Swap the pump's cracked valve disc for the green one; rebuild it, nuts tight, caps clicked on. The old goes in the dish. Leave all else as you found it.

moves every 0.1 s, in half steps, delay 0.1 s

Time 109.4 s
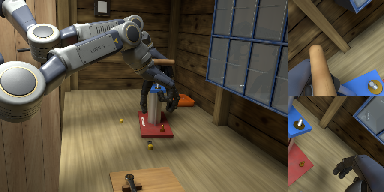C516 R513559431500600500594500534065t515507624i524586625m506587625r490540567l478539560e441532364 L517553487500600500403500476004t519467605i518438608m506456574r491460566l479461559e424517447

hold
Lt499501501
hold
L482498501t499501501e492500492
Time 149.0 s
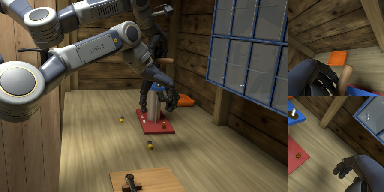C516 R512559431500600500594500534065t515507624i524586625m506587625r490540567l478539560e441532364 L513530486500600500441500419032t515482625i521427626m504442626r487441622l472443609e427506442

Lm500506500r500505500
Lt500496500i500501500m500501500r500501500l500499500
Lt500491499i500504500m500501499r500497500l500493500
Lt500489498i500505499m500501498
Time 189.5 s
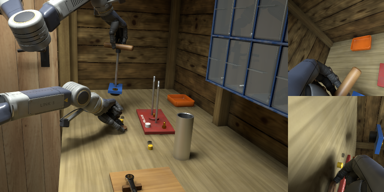C516 R484589463574567511486500599021t515522624i515570625m506545563r490543556l478542551e406554370 L475521510500600500441500419019t516475625i522437625m505446626r487446622l472443609e419508435

Rt500496500i500504500
hold
Ri500503500m500499504r500498504l500499503
Rm500500506
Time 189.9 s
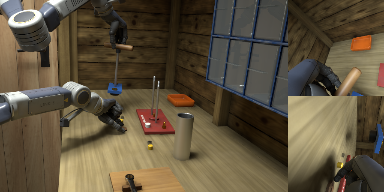C516 R484589463574567511486500599026t515518624i515574625m506545563r490543556l478542551e406554370 L475521510500600500441500419019t516475625i522437625m505446626r487446622l472443609e419508435

Rm500500506r500498507l501498506
Rm500500506r500500504
R498484498t500499500i500501500m500499505r500500504l500500503
R498452498m500499504l500500502
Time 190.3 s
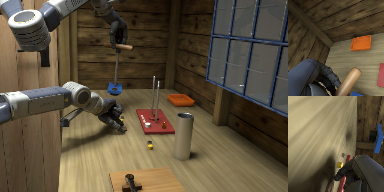C516 R483589463573567511486500599027t515518624i515575625m506544571r490541562l479539557e406554370 L475521510500600500441500419019t516475625i522437625m505446626r487446622l472443609e419508435

R501434484500502500500t500499500r500500502l500500502
R501444460r500500502
R502464434500504502500
R503480414500506502500r500499501e455502474
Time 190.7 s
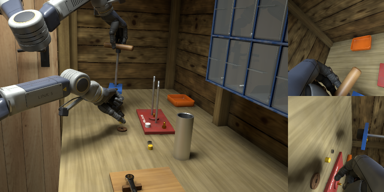C516 R484577457574567510487500599028t515517624i515576625m506544574r490541565l478539559e402554368 L475522510500600500441500419019t516475625i522437625m505446626r487446622l472443609e419508435

R505490404500506502500e455498466
R505492400500506502500e466492455
R505494400500506502500e478484443
R509496400498506502500e486476435 Lt500487497i500501499
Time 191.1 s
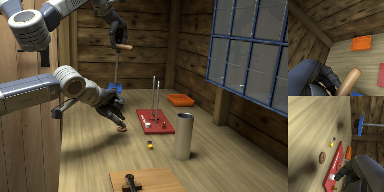C516 R486574436573568507492499600028t515517624i515576625m506544574r490540566l478539559e394552358 L475521510500600500441500419019t516475625i522437625m505446626r487446622l472443609e419508435

R515496402498506502500e490474442
R521496407500508502500
R527496409500512500500
R533496411500516498500
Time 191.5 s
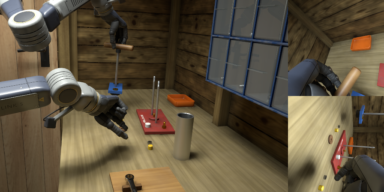C516 R490574415572569503497499600028t515517624i515576625m506544574r490540566l478539559e392547346 L475521510500600500441500419019t516475625i522436624m505446626r487446622l472443609e419508435

R539498413498518498500
R543500413498518498500
R543500415500518498500
R541500413500518496500
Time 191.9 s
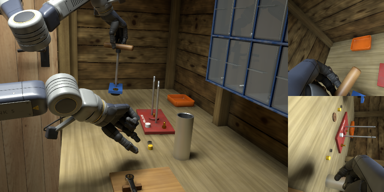C516 R500574395573568493510500599028t515517624i515576625m506544574r490540566l478539559e392544341 L475521510500600500441500419019t516475625i522436624m505446626r487446622l472443609e419508435

R537500413498518496500
R531500415498520498500
R525502417500522500500
R521504417500522500500
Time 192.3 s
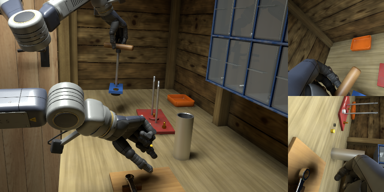C516 R508574375572567482524500597028t515517624i515576625m506544574r490540566l478539559e393542339 L475521510500600500441500419019t516475625i522436624m505446626r487446622l472443609e419508435

R517504419500520500500
R515502426498518500500
R512502442498514500500
R507500464500510498500
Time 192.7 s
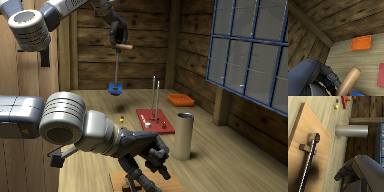C516 R512575358568567472538500592028t515517624i515576625m506544574r490540566l478539559e393541337 L475521510500600500441500419019t516475625i522436624m505446626r487446622l472443609e419508435

R503498480500506498500
hold
hold
hold
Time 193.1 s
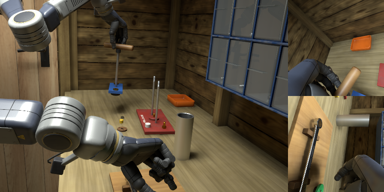C516 R513575353568567469542499591028t515517624i515576625m506544574r490540566l478539559e393541337 L475521510500600500441500419019t516475625i522436624m505446626r487446622l472443609e419508435

hold
hold
R498498504
hold
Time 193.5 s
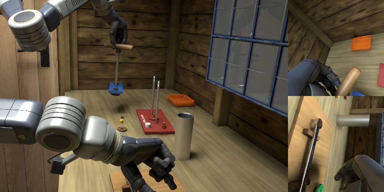C516 R513575354568567469542500591028t515517624i515576625m506544574r490540566l478539559e393541337 L475521510500600500441500419019t516475625i522436624m505446626r487446622l472443609e419508435

hold
hold
hold
hold
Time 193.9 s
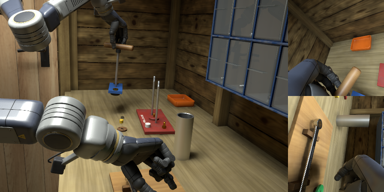C516 R513575354568567469542500591028t515517624i515576625m506544574r490540566l478539559e393541337 L475521510500600500441500419019t516475625i522436624m505446626r487446622l472443609e419508435

hold
hold
R514514496t500501500
R530530491
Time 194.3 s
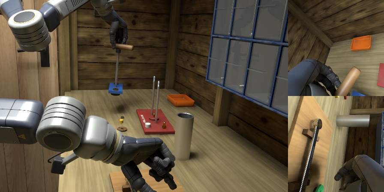C516 R514576354568567469542499591028t515517624i515576625m506544574r490540566l478539559e394540337 L475521510500600500441500419019t516475625i522436624m505446626r487446622l472443609e419508435

R532534491
R526530491
R518524493
R512518494
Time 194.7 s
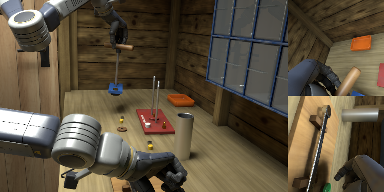C516 R521583351568567469542500591027t515518624i515576625m506544574r490540566l478539559e401540338 L475521510500600500441500419019t516475625i522436624m505446626r487446622l472443609e419508435

R504508498
hold
hold
Rt500504500i500496500
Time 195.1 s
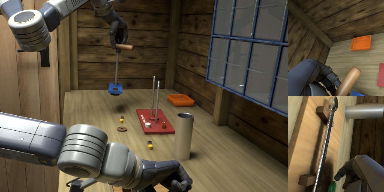C516 R522585351568567469542499591027t515518624i515576625m506544574r490540566l478539559e402540338 L475521510500600500441500419019t516475625i522436624m505446626r487446622l472443609e419508435

Rt500505500i500495500
Ri500495500
Rt500504500i500495500
Rt500504500i500495500
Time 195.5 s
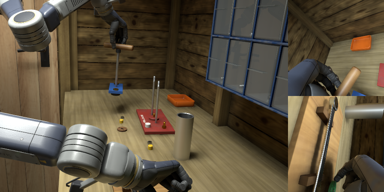C516 R522585351568567469542499591021t515522624i515572625m506544574r490540566l478539559e402540338 L475521510500600500441500419019t516475625i522436624m505446626r487446622l472443609e419508435

Rt500499500i500495500
Rt500502499i501497499
Rt500507498i501493498m500500498r500500498l501500499
Rt501511498i501493498m500500497r500500497l501500497
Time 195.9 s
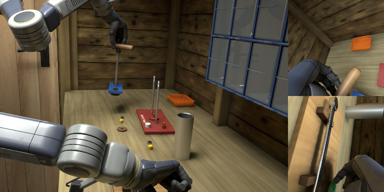C516 R522585351568567469542499591020t515522624i515569625m506544574r490540566l478539559e402540338 L475521510500600500441500419019t516475625i522436624m505446626r487446622l472443609e419508435

Rm500500497
Rt501509499m500500497r500500497
Rm500500497r500500497l501501498
Rm500500497l501501498
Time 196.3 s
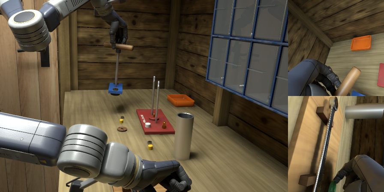C516 R522585351568567469542500591018t515524624i515569625m507544570r490540562l479540556e402540338 L475521510500600500441500419019t516475625i522436624m505446626r487446622l472443609e419508435

Rm500500497r500500497l500501498
R500488502
R500476502t501508498m500500497r500501497l500500498 Lt499487497i500500501
R496458506e501484482
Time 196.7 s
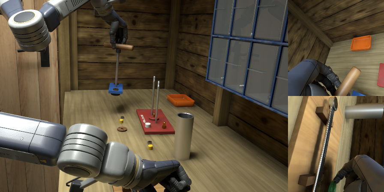C516 R522584351568567469541500591018t515524624i515569625m507544567r490540559l478541554e402539337 L475521510500600500441500419019t516475625i522436624m505446626r487446622l472443609e419508435

R492448514500498500500m500500497r500501498l500501498
R479458543500492500500
R463476575500484500500
R455488593500480500500m500501499r500501499l500500499 Li499502499
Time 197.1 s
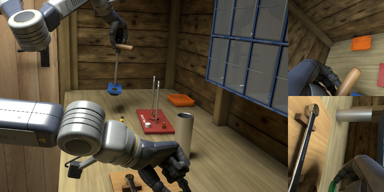C516 R519575358569567472538500593018t515524624i515569625m507544563r490541557l478542552e399539336 L475521510500600500441500419019t516475625i522436625m505446626r487446622l472443609e419508435

R455492597500478500500e482512511
R457494597500478500500e490510510
R461494597500480500500e496510512
R465494599500482500500
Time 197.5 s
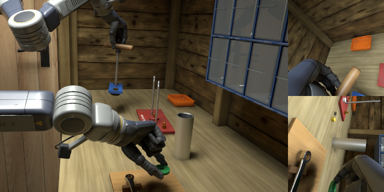C516 R510574379573567484522500598018t515524624i515569625m507545563r490542556l478541551e396541339 L475521510500600500441500419019t516475625i521436625m505446626r487446622l472443609e419508435

R469496601500484500500
R470498603500484500500
R472498603502486500500
R476498603502486500500
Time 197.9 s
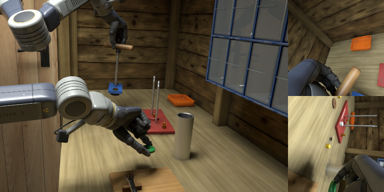C516 R503574401574567493510500599018t515524624i515569625m507545563r490542556l478541551e397545345 L475521510500600500441500419019t516475625i521436625m505446626r487446622l472443609e419508435

R476496603500486500500
R477498601500486500500
R476498603500486500500
R476498603500486500500
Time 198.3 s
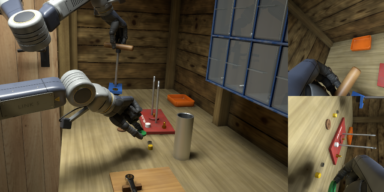C516 R498573424574567501500500600018t515524624i515569625m507545563r490542556l478541551e403549353 L475521510500600500441500419019t516475625i521436625m505446626r487446622l472443609e419508435

R479500601500486500500
R485500602500486500500
R491500602500486498500
R501502600
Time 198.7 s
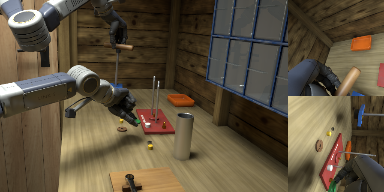C516 R495574447574567508489500599018t515524624i515569625m507545563r490542556l478541551e414549361 L475521510500600500441500419019t516475625i521436625m505446626r487446622l472443609e419508435

R513504598502496500500
R523504601
R531504599
R535506591
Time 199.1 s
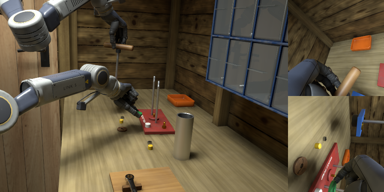C516 R498575469573568510486500599018t515524624i515569625m507545563r490542556l478541551e429544374 L475521510500600500441500419019t516475625i521436625m505446626r487446622l472443609e419508435

R539506577
R538506551
R535506529
R533506515500500498500
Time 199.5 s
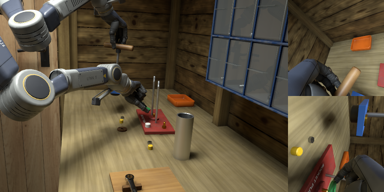C516 R507577484573568510486500599018t515524624i515569625m507545563r490542556l478541551e439538386 L475522511500600500441500419019t516475625i521436625m505446626r487446622l472443609e419508435

R530506509
R520504505
R512502504
hold
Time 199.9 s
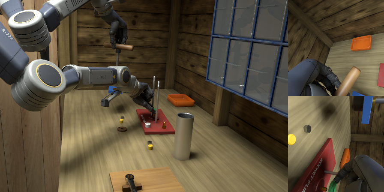C516 R512579486574567510486500599018t515524624i515569625m507545563r490542556l478541551e442534389 L475521510500600500441500419019t516475625i521436625m505446626r487446622l472443609e419508435

hold
hold
hold
R498498498 Lt498487497i501501500
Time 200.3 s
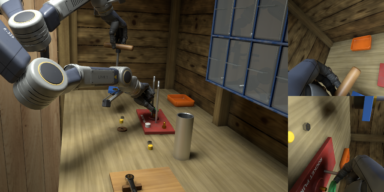C516 R513579487574567510486500599018t515524624i515569625m507545563r490542556l478541551e442534389 L475521510500600500441500419019t516475625i521436625m505446626r487446622l472443609e419508435

R498498496
hold
R496498498
hold
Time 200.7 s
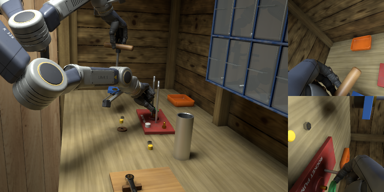C516 R513579486574567510486500599018t515524624i515569625m507545563r490542556l478541551e442534388 L475521510500600500441500419019t516475625i522436625m505446626r487446622l472443609e419508435

hold
hold
hold
R498500500
R498502500
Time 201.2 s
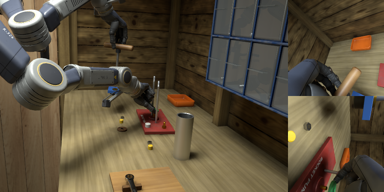C516 R513579486574567510486500599018t515524624i515569625m507545563r490542556l478541551e442534388 L475521510500600500441500419019t516475625i522436625m505446626r487446622l472443609e419508435

R500504500
R500508500
R498512500
R496514500
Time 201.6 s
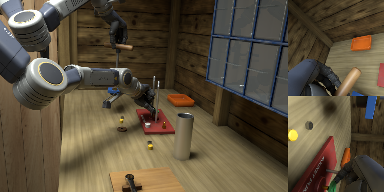C516 R513580486574567510486500599018t515524624i515569625m507545563r490542556l478541551e442534389 L475521510500600500441500419019t516475625i522436625m505446626r487446622l472443609e419508435

R496514500
R498514500
R496512500
R496506500
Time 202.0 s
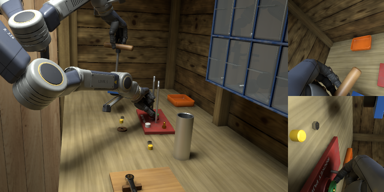C516 R513584486574567510486500599018t515524624i515569625m507545563r490542556l478541551e442535390 L475521510500600500441500419019t516475625i522436625m505446626r487446622l472443609e419508435

hold
hold
Rt501506499i501494499r500501500
Rt500502500i500498500
Rt500499500i500501500r500499500
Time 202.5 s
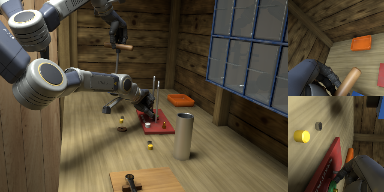C516 R513585486574567510486500599019t515523624i515570625m507545563r490543556l478541551e442535390 L475521510500600500441500419019t516475625i522436625m505446626r487446622l472443609e419508435

Rt500498500i500502500r500499500
Rt500497500i500503500
Rt500498500i500502500
Rm500499502r500500502l500499501
Ri500501500m500499506r500500504l500499503 Lt500487497m500510495
R496496500t500504500i500496500m500499511r500499510l501498509
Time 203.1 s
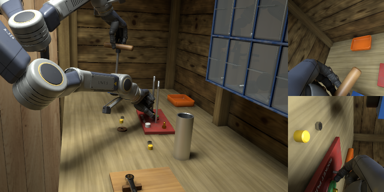C516 R513585486574567510486500599023t515520624i515573625m507544565r490541558l478541552e442535390 L475521510500600500441500419019t516475625i522436625m505446626r487446622l472443609e419508435

R488484498r500499508l501499507
R478472497t500503500i500497500l501499505 Lm500511494
R470464493t500503500i500497500
R467462485t500507499i501493499m500500498r500500498l500500499
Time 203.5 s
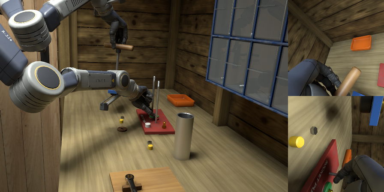C516 R509579485574567511486500599017t515524624i515569625m507543574r490540566l479539559e439537387 L475521510500600500441500419019t516475625i522436625m505446626r487446622l472443609e419508435

R465476469t500501500i500498500m500500501r499500500l500500501
R470492451i500501500l500500501
R472502441r500500501
R474506439
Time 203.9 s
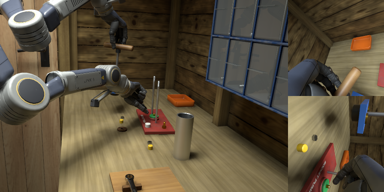C516 R503577476574567511486500599015t515526624i515568625m507543574r490540566l479539560e432543378 L475521510500600500441500419019t516475625i522436625m505446626r487446622l472443609e419508435

R476506443t500499500e468516455
R480504451
R485502467
R489502482
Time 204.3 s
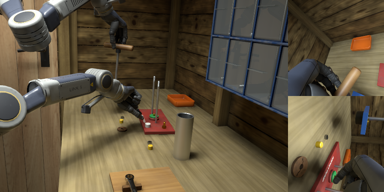C516 R499578465574567511486499599016t515525624i515568625m507543575r490540566l479539560e425546369 L475521510500600500441500419019t516475625i522436625m505446626r487446622l472443609e419508435

hold
R498500498
hold
hold
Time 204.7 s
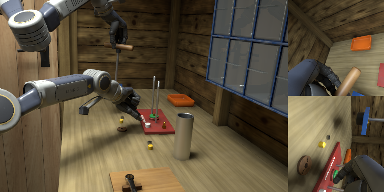C516 R499578464574567511486500599016t515525624i515568625m507543575r490540566l479539560e424546369 L475521510500600500441500419019t516475625i522436625m505446626r487446622l472443609e419508435

hold
R514510502
R528522505
R530524505
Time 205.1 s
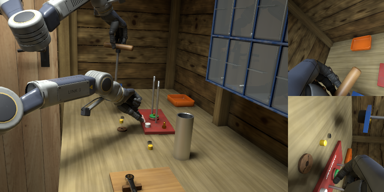C516 R502581465574567510486500599016t515525624i515568625m507543575r490540566l479539560e427545370 L475521510500600500441500419019t516475625i522436625m505446626r487446622l472443609e419508435

R524522505
R516518503
R508516502
R504508500
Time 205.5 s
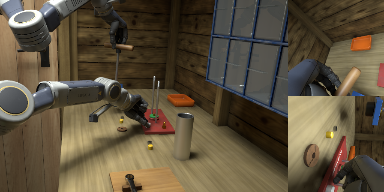C516 R506586465574567510486500599016t515525624i515568625m507543575r490540566l479539560e430543371 L475521510500600500441500419019t516475625i522436625m505446626r487446622l472443609e419508435

hold
hold
Rt500504500i500497500
Ri500496500
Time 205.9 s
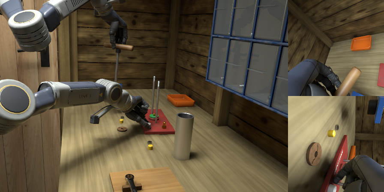C516 R507586465574567510486500599015t515525624i515568625m507543575r490540566l479539560e431543371 L475521510500600500441500419019t516475625i522436625m505446626r487446622l472443609e419508435

Rt500504500i500496500
Rt500504500i500495500
Rt500504500i500495500
Ri500495500
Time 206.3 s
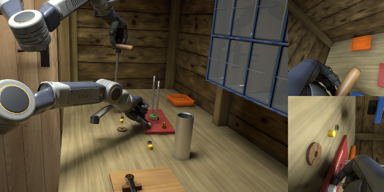C516 R507586465574567510486500599008t515530624i515563626m507543575r490540566l479539560e431543371 L475521510500600500441500419019t516475625i522436625m505446626r487446622l472443609e419508435

Rt500501499i500498499
Rt501505498i501494498m500500498r500500499l500500498
Rt501508497i501492497m500500497r500500497l501500497
Ri501493498
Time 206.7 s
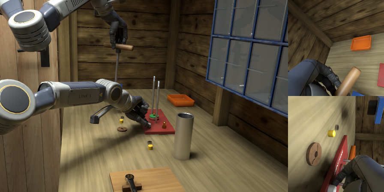C516 R507586465574567510486500599007t515531624i515561625m507543573r490540565l479539558e431543371 L475521510500600500441500419019t516475625i522436625m505446626r487446622l472443609e419508435

Rt501508498m500500497r500500497l501501497
Rm500500497r500500497
Rm500500497l501500498
Rm500500497r500500497l500500498
hold
R498498502m500500497r500500497l500500498
hold
